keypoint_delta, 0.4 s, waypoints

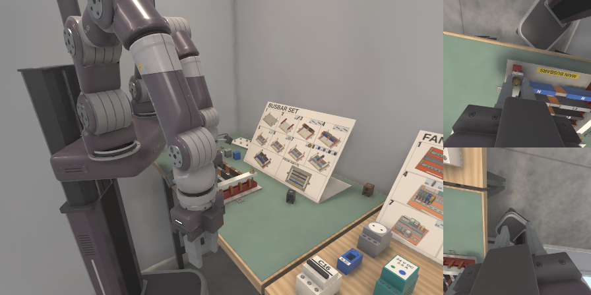R -58 373 364, 0 100 0, -62 0 -79, 36. L -60 417 704, 0 100 0, -52 0 85, 21. Base. Camera 1361, -2 38 92, 100 6 0

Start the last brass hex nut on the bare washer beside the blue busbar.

R500500500 L500486500501500500501500500 B500500500
